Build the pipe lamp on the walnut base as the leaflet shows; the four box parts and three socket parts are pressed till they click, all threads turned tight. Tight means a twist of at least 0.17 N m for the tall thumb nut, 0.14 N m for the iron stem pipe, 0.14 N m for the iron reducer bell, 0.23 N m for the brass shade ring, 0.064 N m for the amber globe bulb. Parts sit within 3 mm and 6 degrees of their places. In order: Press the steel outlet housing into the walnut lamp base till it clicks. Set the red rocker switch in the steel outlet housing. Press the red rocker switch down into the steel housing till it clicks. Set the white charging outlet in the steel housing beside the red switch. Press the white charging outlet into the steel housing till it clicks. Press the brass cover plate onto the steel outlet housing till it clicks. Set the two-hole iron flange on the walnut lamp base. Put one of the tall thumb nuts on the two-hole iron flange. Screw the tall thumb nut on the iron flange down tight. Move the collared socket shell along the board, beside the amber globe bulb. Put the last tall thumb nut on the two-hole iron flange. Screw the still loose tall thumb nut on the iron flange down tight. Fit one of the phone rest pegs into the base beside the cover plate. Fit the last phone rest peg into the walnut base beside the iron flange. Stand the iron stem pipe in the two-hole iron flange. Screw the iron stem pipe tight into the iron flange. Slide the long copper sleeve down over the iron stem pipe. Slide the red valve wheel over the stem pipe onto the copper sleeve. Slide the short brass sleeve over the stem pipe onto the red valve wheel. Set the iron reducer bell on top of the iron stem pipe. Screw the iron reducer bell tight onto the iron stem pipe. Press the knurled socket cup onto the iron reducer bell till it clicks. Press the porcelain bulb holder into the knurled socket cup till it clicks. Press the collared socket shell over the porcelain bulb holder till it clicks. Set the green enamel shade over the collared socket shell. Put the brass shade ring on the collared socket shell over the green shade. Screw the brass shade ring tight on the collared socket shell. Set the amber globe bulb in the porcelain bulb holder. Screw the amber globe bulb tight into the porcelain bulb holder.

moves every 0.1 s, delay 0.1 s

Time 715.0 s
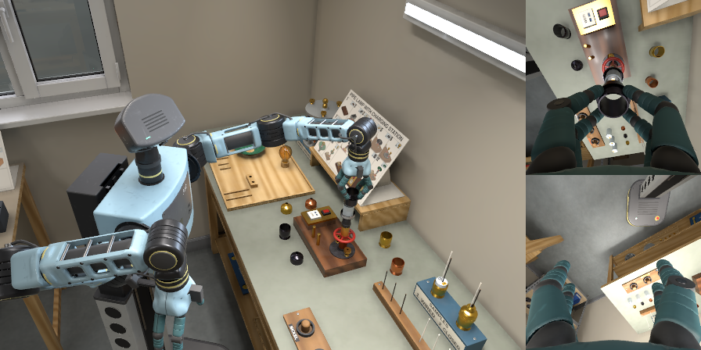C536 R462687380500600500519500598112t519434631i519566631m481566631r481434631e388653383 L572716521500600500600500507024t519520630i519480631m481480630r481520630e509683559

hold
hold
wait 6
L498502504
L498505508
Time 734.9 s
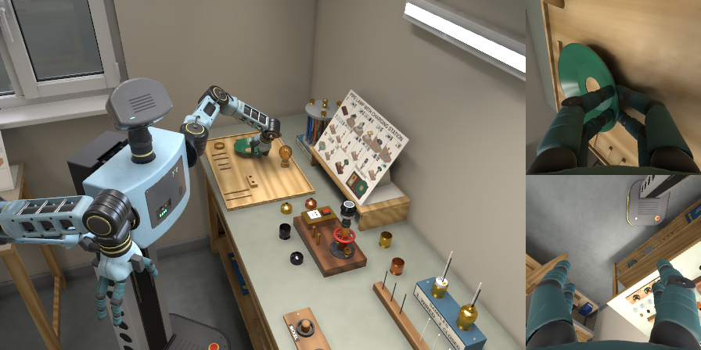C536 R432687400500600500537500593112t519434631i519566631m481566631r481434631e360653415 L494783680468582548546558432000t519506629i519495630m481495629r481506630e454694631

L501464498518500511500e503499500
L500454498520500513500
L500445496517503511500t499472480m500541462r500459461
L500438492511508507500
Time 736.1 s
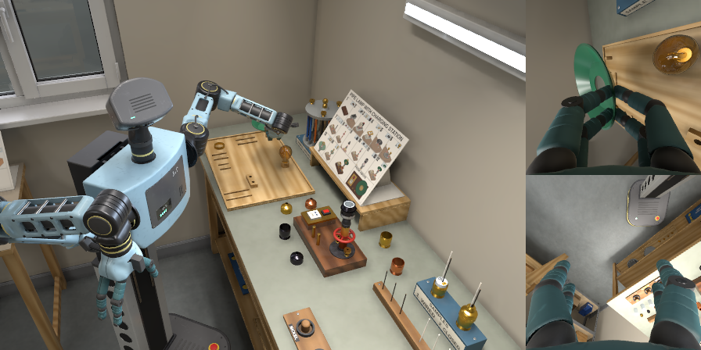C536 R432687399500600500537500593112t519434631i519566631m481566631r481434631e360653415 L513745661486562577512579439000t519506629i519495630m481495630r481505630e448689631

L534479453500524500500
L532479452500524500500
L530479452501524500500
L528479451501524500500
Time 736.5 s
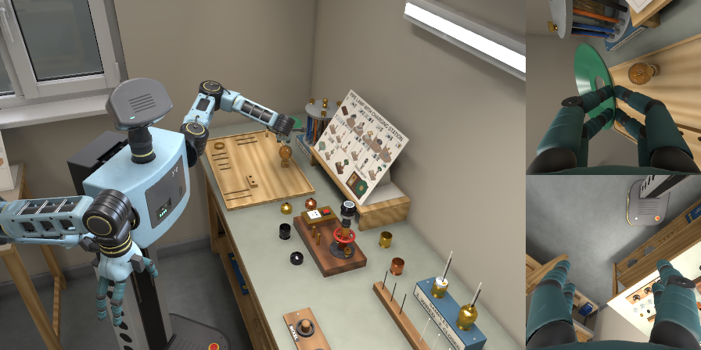C536 R432687399500600500537500593112t519434631i519566631m481566631r481434631e360653415 L526737644509562578493579439000t519506629i519495630m481495630r481505630e452688631

L526479452500525500500e509506499
L524480452500525500500e508505499
L523479452500525500500
L521480452500525500500
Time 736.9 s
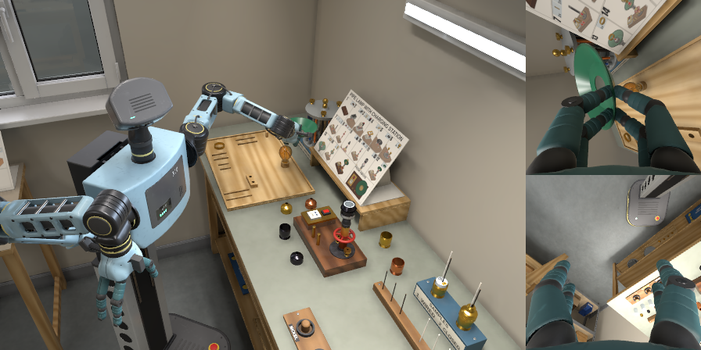C536 R432687399500600500537500593112t519434631i519566631m481566631r481434631e360653415 L534731630528562574478579442000t519506629i519495630m481495630r481505630e454690630

L520479452500525500500
L519479452500524499500
L518480452500524499500
L517481452500524499500
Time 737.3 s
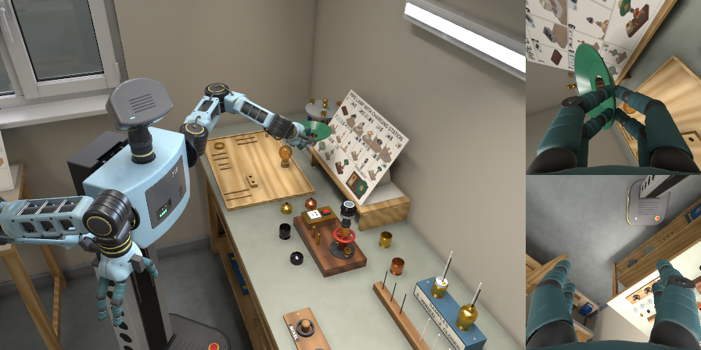C536 R432687399500600500537500593112t519434631i519566631m481566631r481434631e360653415 L542724613548562563463579451000t519506629i519495630m481495630r481505630e458690630

L516482451501525500500
L515483451501525500500
L515485449500525500500
L514489448500525499500
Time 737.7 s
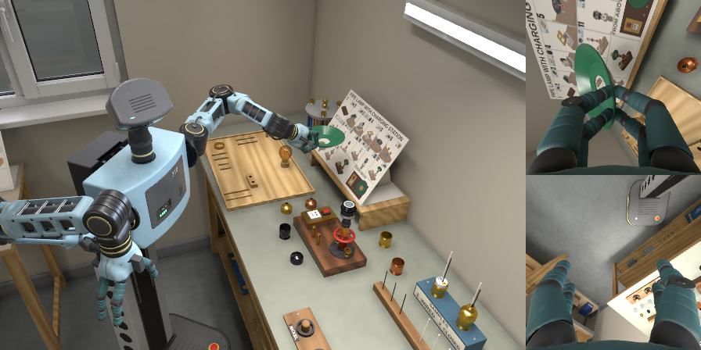C536 R432687399500600500537500593112t519434631i519566631m481566631r481434631e360653415 L548718594565562545449579465000t519506629i519495630m481495630r481505630e464691628

L513493447500525499500
L512496447500524499500
L511498446500524500500
L510499445500523500500
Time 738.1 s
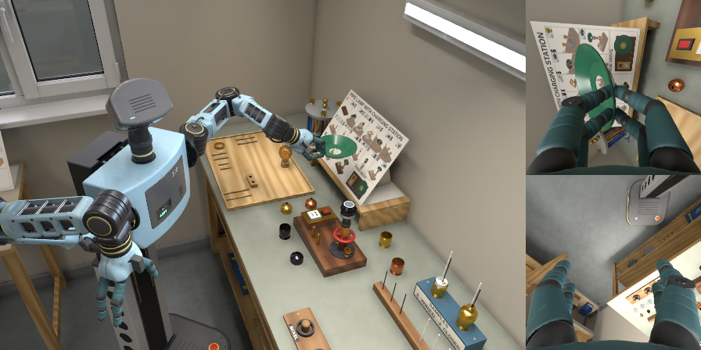C536 R432687399500600500537500593112t519434631i519566631m481566631r481434631e360653415 L553717576575561526442579481000t519506629i519495630m481495630r481505630e471693626

L508500444499523500500t500472481i500542460m500541461
L506499443499522499500
L504499443499522499500
L503499444500521499500
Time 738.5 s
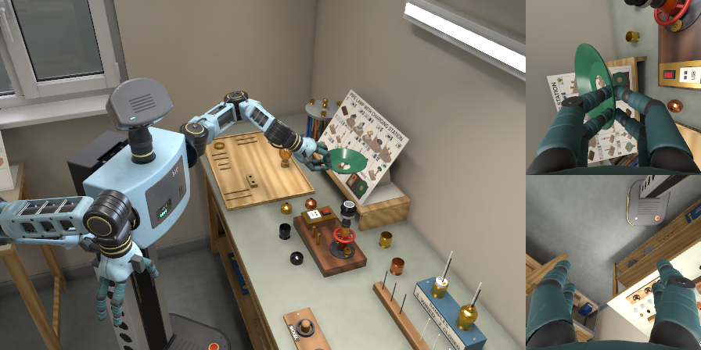C536 R432687399500600500537500593112t519434631i519566631m481566631r481434631e360653415 L556717557579562506439579496000t519506629i519495630m481495630r481505630e479695621

Re500500500 L501500446500519500500e524503483
L499500449500517500500
L497499453500514500500
L496499458500511499500
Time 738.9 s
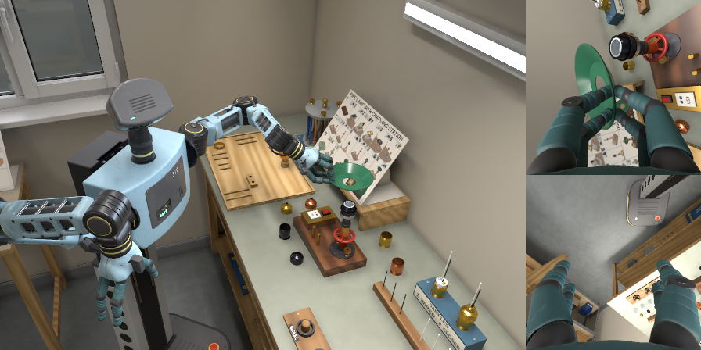C536 R432687399500600500537500593112t519434631i519566631m481566631r481434631e360653415 L557717539578562490439579509000t519506629i519495630m481495630r481505630e487696615

L496501464499507499500
L497503471
L498506480
L498508490
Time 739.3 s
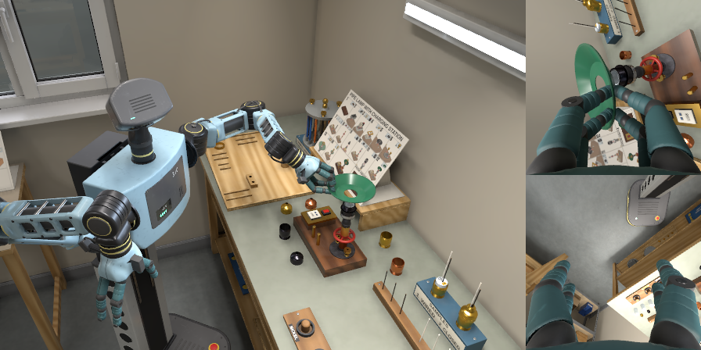C536 R432687399500600500537500593112t519434631i519566631m481566631r481434631e360653415 L556718528577561485440579512000t519506629i519495630m481495630r481505630e494698609

L498508497t499473482
L498505500
hold
hold
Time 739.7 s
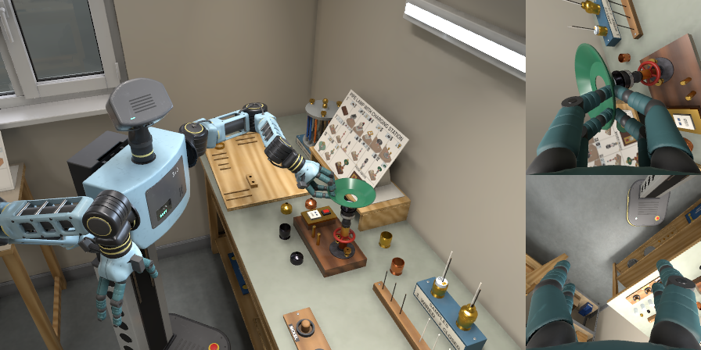C536 R432687399500600500537500593112t519434631i519566631m481566631r481434631e360653415 L556720527578561485440579512000t519506629i519495630m481495630r481505630e494698608

L499500500
hold
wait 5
L499501501
L498504501501500500500
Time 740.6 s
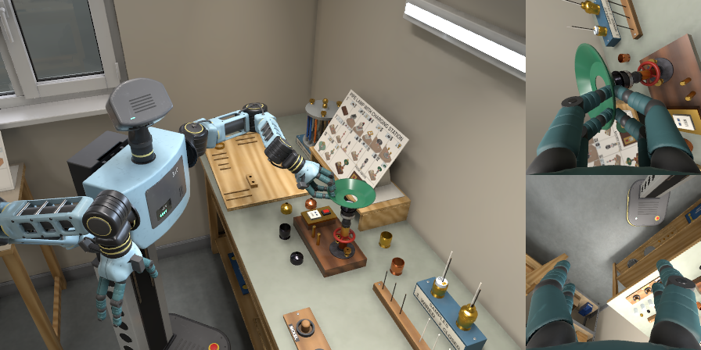C536 R432687399500600500537500593112t519434631i519566631m481566631r481434631e360653415 L556720527577561485440579512000t519506629i519495630m481495630r481505630e494698608

L498507501
L498509501
L499509501
L499508501
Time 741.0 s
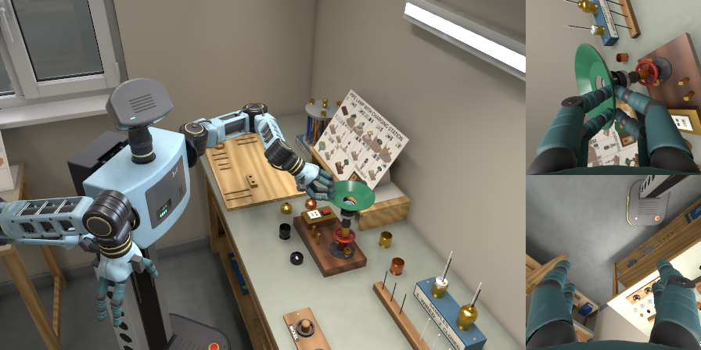C536 R432687399500600500537500593112t519434631i519566631m481566631r481434631e360653415 L556723527577562485439579513000t519506629i519495630m481495630r481505630e494699608

hold
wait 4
L499499501
L498499502t499473483i500542459m500541460r500459460
hold
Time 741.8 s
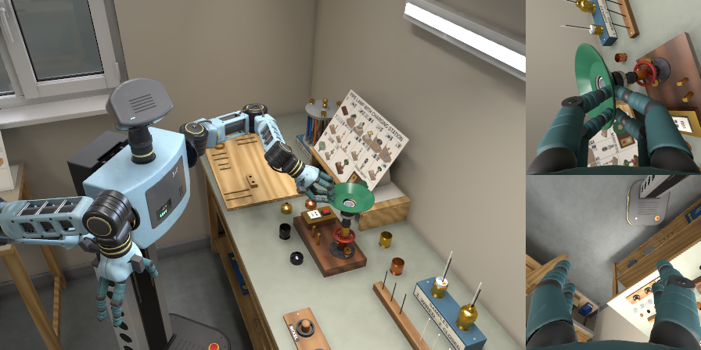C536 R432687399500600500537500593112t519434631i519566631m481566631r481434631e360653415 L556725527577562485439579513000t519506629i519495630m481495630r481505630e494699609

hold
L499499501
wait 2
L499500500
L499500499
hold
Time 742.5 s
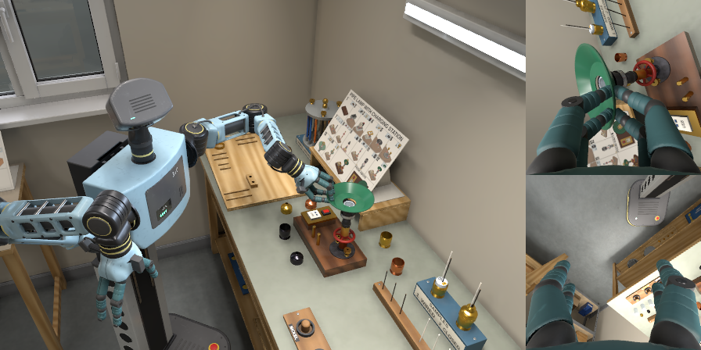C536 R432687399500600500537500593112t519434631i519566631m481566631r481434631e360653415 L556725527577562485439579513000t519506629i519495630m481495630r481505630e494700609

hold
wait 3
L499500500
L499502501
L499503501
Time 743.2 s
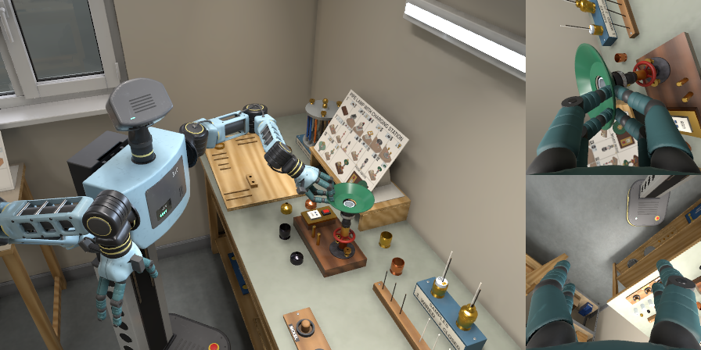C536 R432687399500600500537500593112t519434631i519566631m481566631r481434631e360653415 L556725527577562485439579513000t519506629i519495630m481495630r481505630e494700609

L499504501
L498504500
L498505500
L499506500
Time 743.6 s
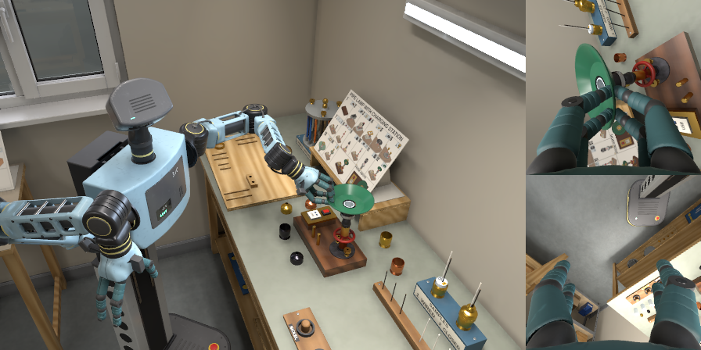C536 R432687399500600500537500593112t519434631i519566631m481566631r481434631e360653415 L556727527577562486439579512000t519506629i519495630m481495630r481505630e494700609

L499507501
L499507501
L499505501
L499503501
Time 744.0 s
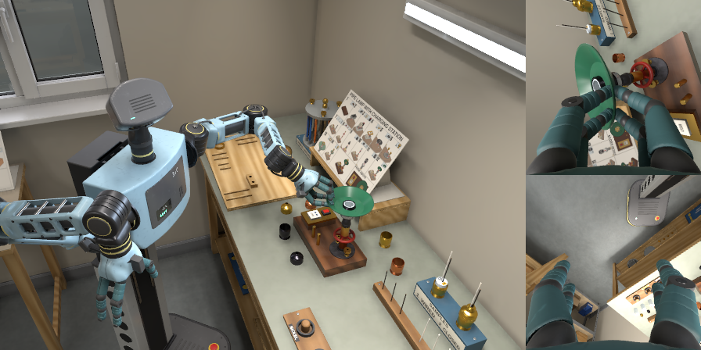C536 R432687399500600500537500593112t519434631i519566631m481566631r481434631e360653415 L556729527577562485439579513000t519506629i519495630m481495630r481505630e494701609

L499501501
hold
hold
Lt500479488i500535471m500535472r500466472
